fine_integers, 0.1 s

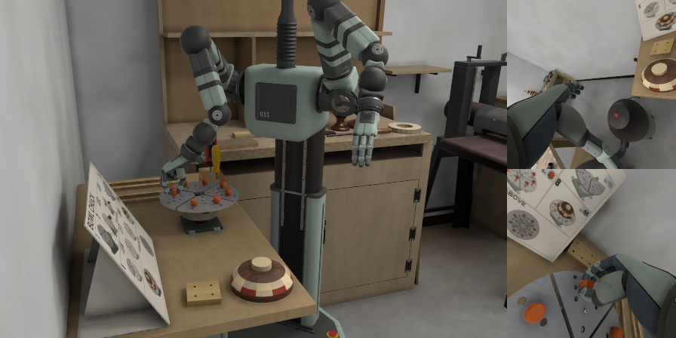R 423 -202 140, 0 0 -100, 44 -90 0, 12, tips 12 26 104, 20 49 105, 4 51 105, -8 36 47. L 416 352 318, -1 1 -100, -98 -18 0, 81, tips 13 31 88, 18 -110 90, 4 -111 90, -11 -111 88. Base. Camera 1505 608 654, -85 -42 -32, -45 89 1
42254,-20165,14038,30597,7027,-16,1197,1186,2573,10396,1979,4930,10518,436,5131,10495,-834,3575,4704,41586,35231,31838,-24119,20125,121,8060,1278,3123,8849,1814,-11030,8962,366,-11111,9032,-1067,-11071,8818,0,0,0

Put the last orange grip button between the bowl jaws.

42368,-20112,13487,30595,7024,-14,0,1345,4264,9804,1798,3955,10146,434,4264,10109,-832,3578,4696,41585,35212,31842,-24111,20119,134,8060,1284,3135,8844,1805,-11078,8976,370,-11045,9064,-1065,-11087,8807,9,-9,2
